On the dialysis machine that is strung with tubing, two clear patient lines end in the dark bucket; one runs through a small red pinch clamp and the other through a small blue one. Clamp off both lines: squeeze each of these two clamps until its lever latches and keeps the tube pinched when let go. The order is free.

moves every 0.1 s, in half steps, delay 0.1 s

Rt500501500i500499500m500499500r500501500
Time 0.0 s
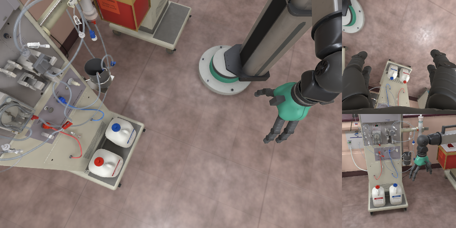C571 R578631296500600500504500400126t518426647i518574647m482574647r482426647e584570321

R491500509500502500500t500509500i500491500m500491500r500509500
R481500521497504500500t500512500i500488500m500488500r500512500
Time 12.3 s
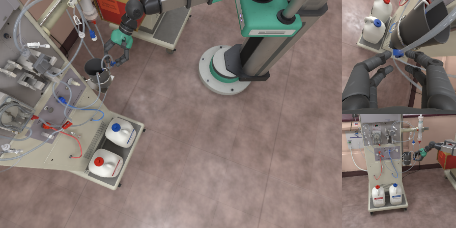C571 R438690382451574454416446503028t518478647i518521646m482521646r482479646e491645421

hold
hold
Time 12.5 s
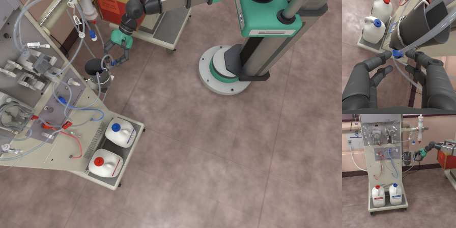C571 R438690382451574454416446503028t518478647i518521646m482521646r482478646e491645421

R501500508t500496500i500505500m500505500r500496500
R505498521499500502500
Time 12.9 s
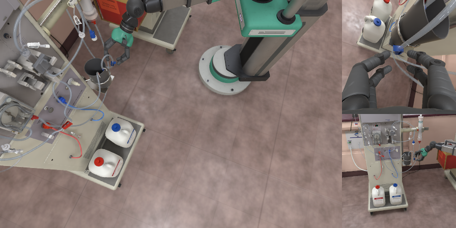C571 R439690385451573453416446504035t518475647i518525646m482525646r482475646e492645423

R540494516494502501500
R552492500491506499500
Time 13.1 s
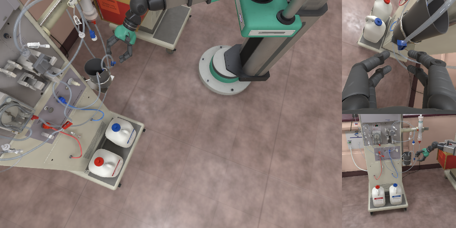C571 R442690388450572452416445505036t518474647i518526647m482526646r482474646e495645427

R557490479486510495500
R554490462483514490500
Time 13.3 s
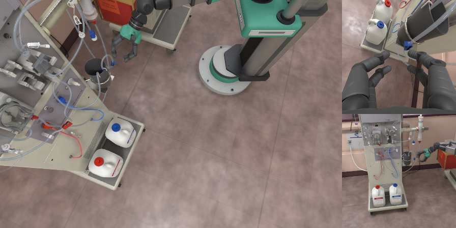C571 R450688386449570450416447512036t518474647i518526646m482526646r482474646e504645427

R550488443478518487500
R545486429473518486500
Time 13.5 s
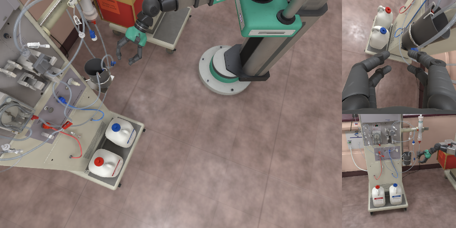C571 R454687382449569449415451519036t518474647i518526646m482526646r482474646e507645426

R539486417473518486500
R531484411472520488500
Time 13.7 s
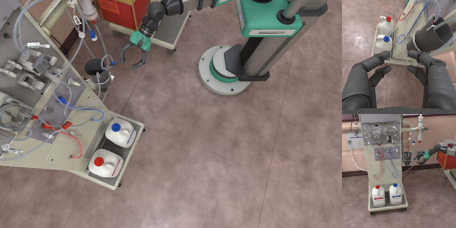C571 R459686373449566445414458530036t518474647i518526646m482526646r482474646e512645421

R521482407472520488500
R511482405470520486500
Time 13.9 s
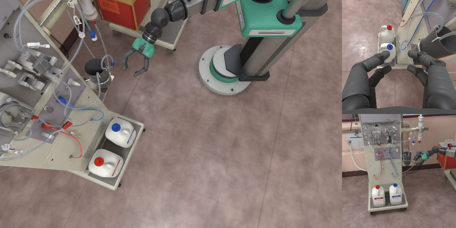C571 R462684363448563443415466540036t518474647i518526646m482526646r482474646e515645414

R500482402470518486500
R493482402472518488500
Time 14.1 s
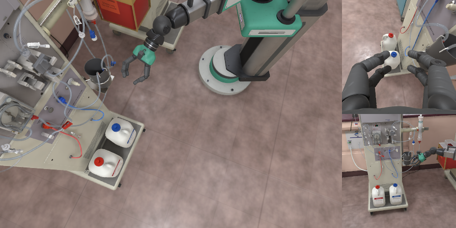C571 R463682352446560440417476550036t518474647i518526646m482526646r482474646e516645406

R482480404473520486500
R472478404472520485500
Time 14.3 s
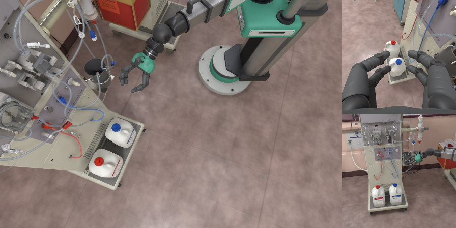C571 R461679339444555438421488560036t518474647i518526646m482526646r482474646e515645393

R462480407470520486500
R453482413472518488500
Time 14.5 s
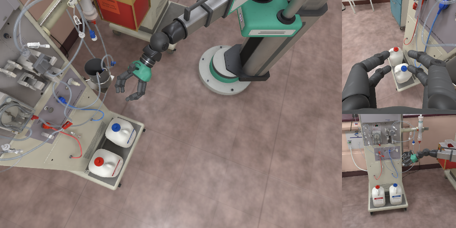C571 R458677331443553437424497565036t518474647i518526646m482526646r482474646e513645388

R443482421473518486500
R433482428474520484500
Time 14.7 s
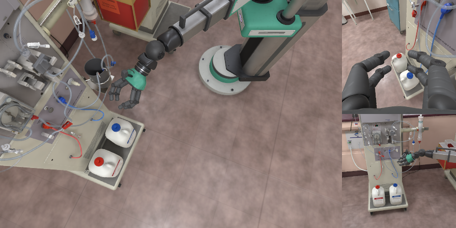C571 R451675319441548435431510571036t518474647i518526646m482526646r482474646e506645375

R422486440474520484500
R415488454475520483500
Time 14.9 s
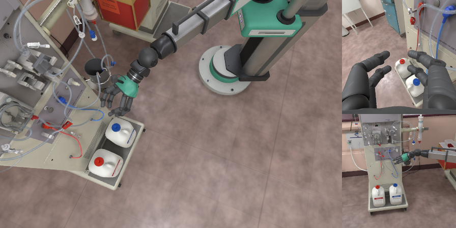C571 R445674313439546436436519574036t518474647i518526646m482526646r482474646e503645371

R411492469477520484500
R418494481480518483500
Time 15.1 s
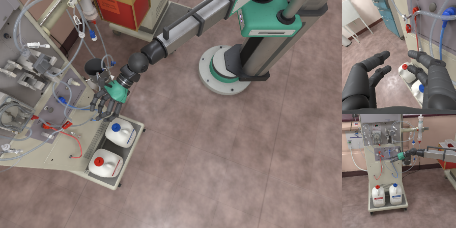C571 R435673309437545436444530577036t518474647i518526646m482526646r482474646e494645366

R438500491485514487500
R460500498491510491500
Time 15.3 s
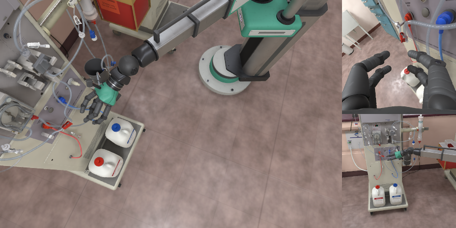C571 R426672307436544437451539578036t518474647i518526646m482526646r482474646e486645362

R482500502
R494500501
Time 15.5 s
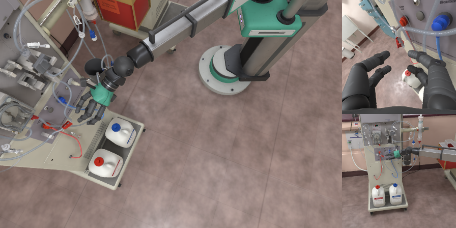C571 R422672307435544438454542578036t518474647i518526646m482526646r482474646e482645361

R500500500500500500500
hold
R498500499
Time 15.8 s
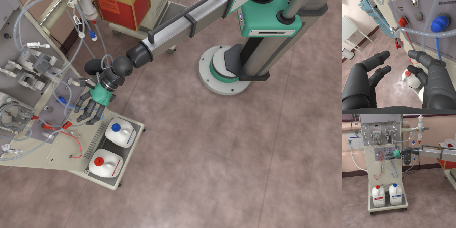C571 R422672307435544438454542578036t518474647i518526646m482526646r482474646e481645361

R490504493501500498500
R480508486503498495500
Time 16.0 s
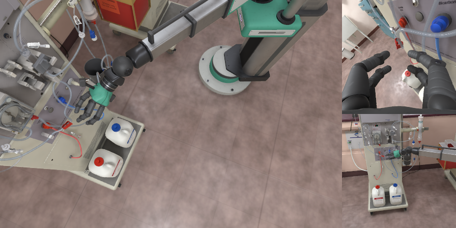C571 R422673307435544438454542578036t518474647i518526646m482526646r482474646e481645361

R471510479503494495500
R467510477503492495500
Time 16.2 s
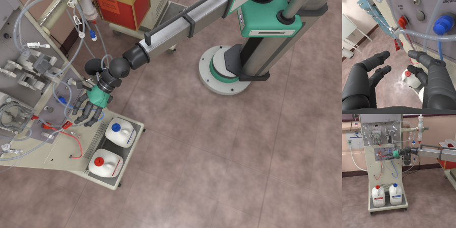C571 R418674304437547438454542578036t518474647i518526646m482526646r482474646e476645359

R471510479503494495500
R477508481503496495500t500504500i500496500m500497500r500504500
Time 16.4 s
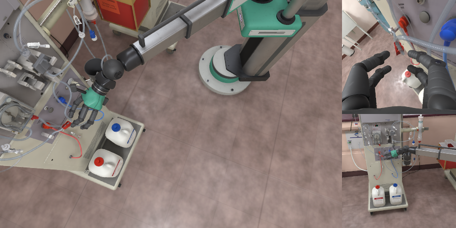C571 R416675302439548437453542577036t518474647i518526646m482526646r482474646e474645358

R483508486t500505500i500495500m500496500
R487504491502500497500t500505500i500495500m500496500r500504500
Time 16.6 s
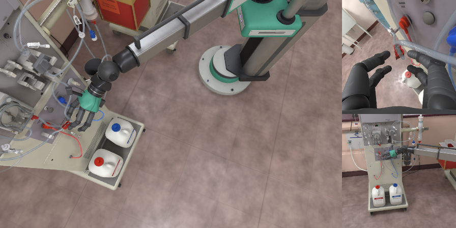C571 R413676300441550437452542577030t518477647i518523647m482524646r482477646e469645355

R493502495t500505500i500495500m500496500r500504500
Rt500505500i500495500m500496500r500504500
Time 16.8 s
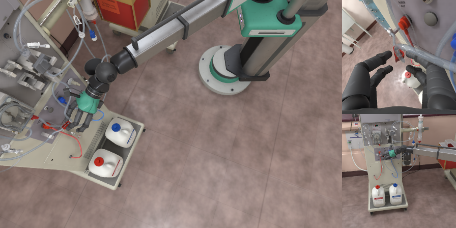C571 R412676299441551437453542578025t518480647i518521646m482522646r482479646e468645354

Rt500505500i500495500m500496500r500504500
Rt500505500i500495500m500496500r500504500
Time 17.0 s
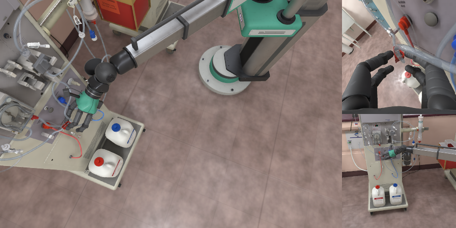C571 R412676299441551437453542578020t518483647i518518647m482520646r482481646e468645354

Rt500505500i500495500m500496500r500504500
Rt500499500i500499500m500496500r500504500
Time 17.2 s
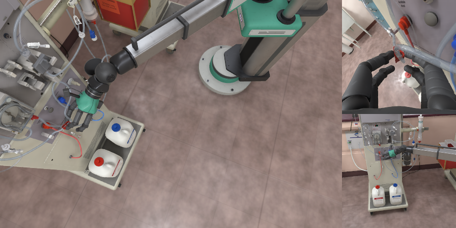C571 R412676299441551437453542578016t518485647i518517647m482517646r482484646e468645354

Rt500499499i500500499m500496500r500504500
Rm500496500r500504500
Rm500496500r500505500
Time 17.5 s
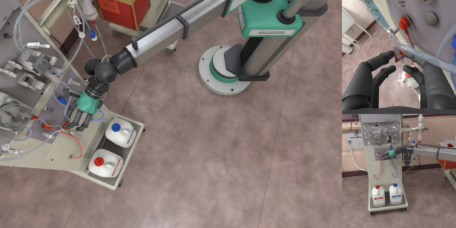C571 R412676299441551437453542578017t518484647i518517647m482515646r482486646e468645354

Rm500496500r500505500
Rm500496500r500505500
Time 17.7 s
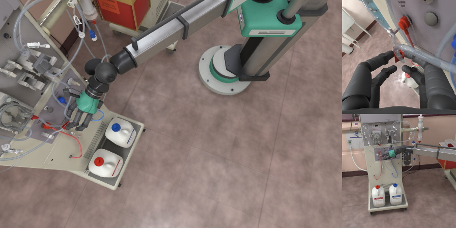C571 R412676299441551437453542578017t518484646i518517646m482512646r482489646e468645354

Rt500499500m500496500r500505500
Rm500496500r500505500
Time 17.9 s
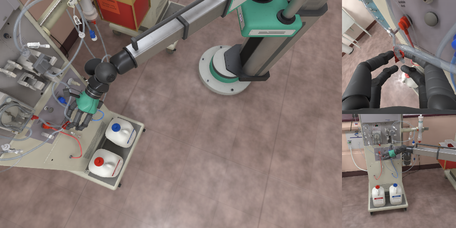C571 R412676299441551437453542578017t518484646i518517646m482511646r482491647e468645354

Rm500496500
Rm500499500r500501500
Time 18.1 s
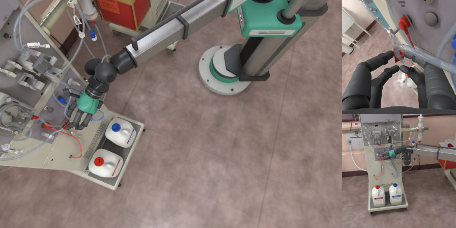C571 R412676299441551437453542578018t518483646i518517646m482508647r482494647e468645354

Rt500513495i500481492m500481490r500519489
Rt500503500i500498500m500496499r500502499
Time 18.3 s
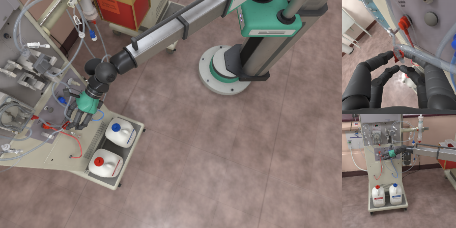C571 R412676299441551437453542578014t518484646i518514645m482507646r482495646e468645354

Rt500504499i500495499m500492497r500508497
Rt500517492i500478489m500475485r500526484
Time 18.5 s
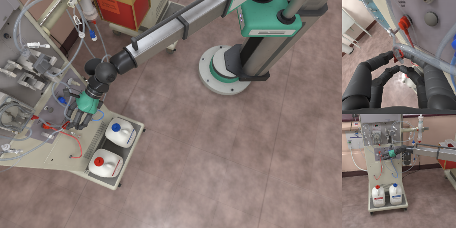C571 R412676299441551437453542578015t518484646i518515646m482507647r482495647e468645354

Rt500529484i500461475m500460470r500541469
Rt500531480i500458469m500456463r500544462
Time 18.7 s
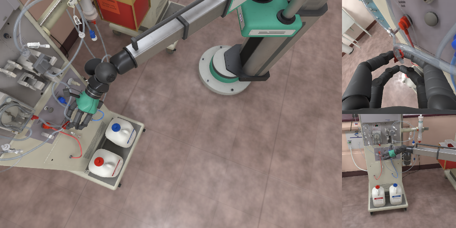C571 R412676299441551437453542578009t518487645i518511644m482506646r482496646e468645354

Rt500531481i500460472m500456464
hold
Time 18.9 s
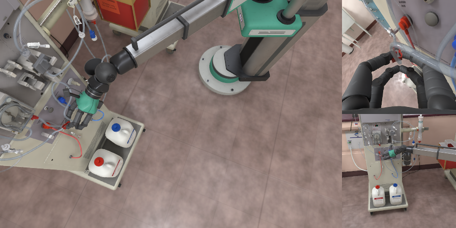C571 R412676299441551437453542578007t518487645i518510644m482506646r482497646e468645354

Rt500525486i500467480m500463473r500537472
Rt500510496i500486494m500484492r500516492
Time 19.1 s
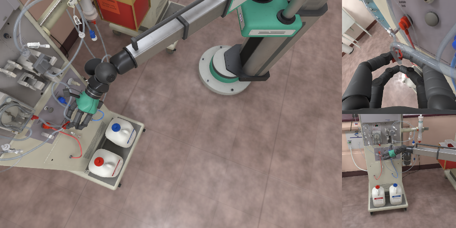C571 R412676299442551437453542578007t518487645i518511644m482506646r482497646e468645354

Rt500499500i500500501m500501500r500499500
Rt500498500i500501500m500502500r500498500
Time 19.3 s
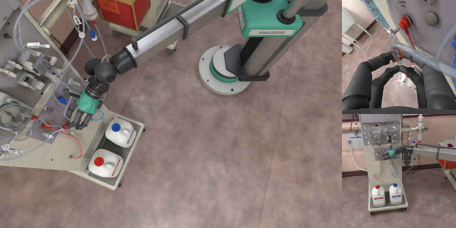C571 R412676299442551437453542578009t518486645i518511645m482506646r482496646e468645354

Rt500498499i500502499m500502499r500498499
Rt500497500i500503499m500503500r500497500
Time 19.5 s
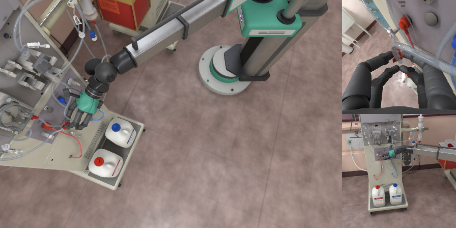C571 R412676299441551437453542578013t518484645i518513645m482508646r482494646e468645354

Rt500492500i500509500m500512500r500486500
Rt500491501i500510501m500512500r500485500
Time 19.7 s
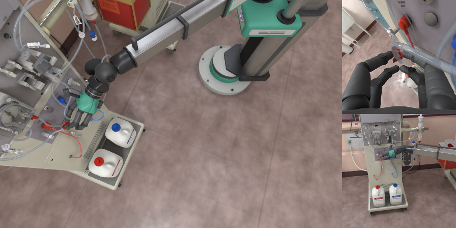C571 R412676299441551437453542578017t518482645i518515644m482510646r482492646e468645354

Rt500496501i500507501m500510500r500488500
Rt500501501i500502502
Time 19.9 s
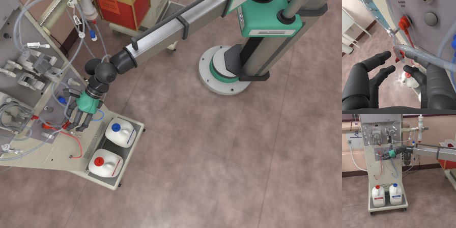C571 R412676299441551437453542578030t518476646i518521645m482518646r482482646e468645354

Rm500502501
Ri500499501
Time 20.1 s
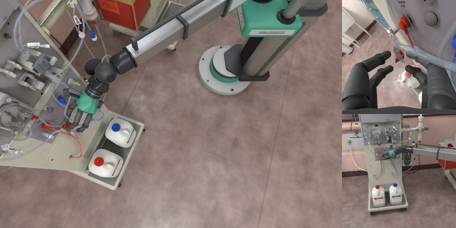C571 R412676299441551437453542578030t518477646i518523646m482521646r482479646e468645354

hold
hold
R508502503t500496500i500504500m500504500r500496500
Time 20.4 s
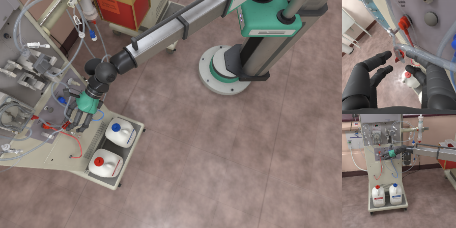C571 R412676299441551437453542578028t518478646i518522647m482522647r482478646e468645354

R517506507501500498500
R526508508502500497500
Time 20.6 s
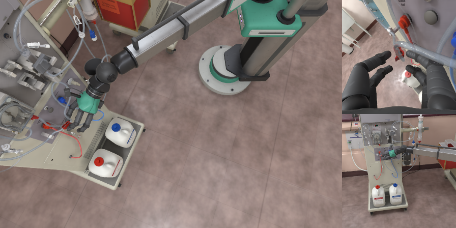C571 R414677300441551437453542578032t518476646i518524647m482523647r482476646e468645354

R533508509505500496500t500497500i500504500m500504500r500496500
R547510506505500496500t500489500i500511500m500511500r500489500
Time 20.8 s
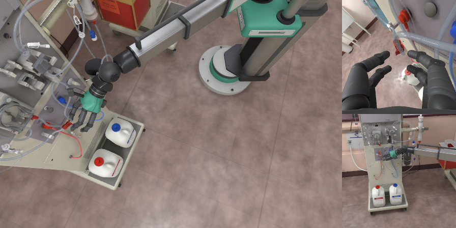C571 R418678301442553438454541578037t518474646i518526647m482526647r482474646e472645355

R556510500503500495500t500483500i500517500m500517500r500483500
R563512483505500493500
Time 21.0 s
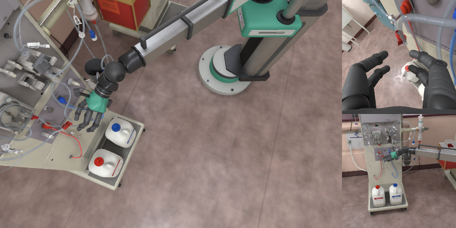C571 R422679301443555439454541579048t518468647i518532647m482531647r482469646e475645355

R564512469506500495500t500493500
R550508467
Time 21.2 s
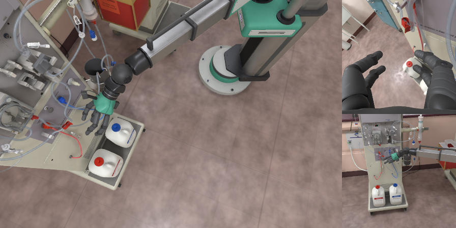C571 R430680299444557440455540580067t518458647i518541647m482541647r482459647e481645354

R530504475
R514502483
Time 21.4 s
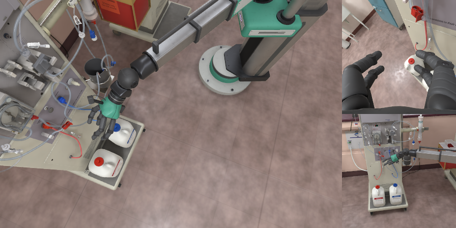C571 R434681296444558440455540580070t518457647i518543647m482542647r482458646e486645350

hold
R500500500
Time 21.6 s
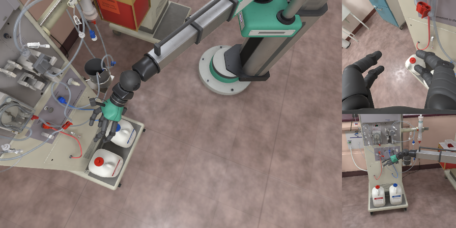C571 R436681294444558440455540580070t518457647i518543647m482543647r482457646e488645349

hold
hold
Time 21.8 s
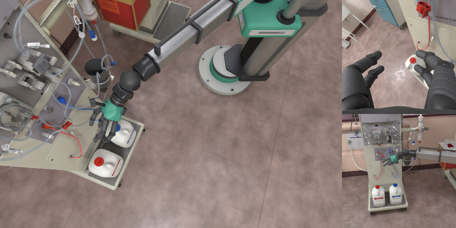C571 R436681294445558440455540580070t518457647i518543647m482543647r482457646e488645348

hold
hold
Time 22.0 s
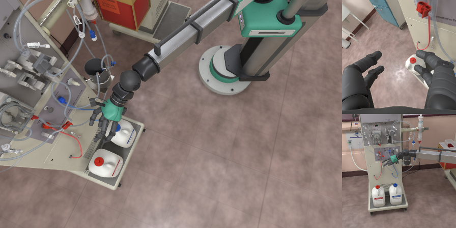C571 R436681294445558440455540580070t518457647i518543647m482543647r482457646e488645349

hold
hold
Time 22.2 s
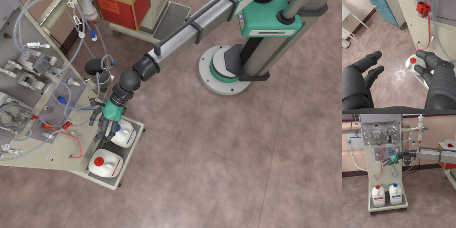C571 R436681294445558440455540580070t518457647i518543647m482543647r482457646e488645349

done
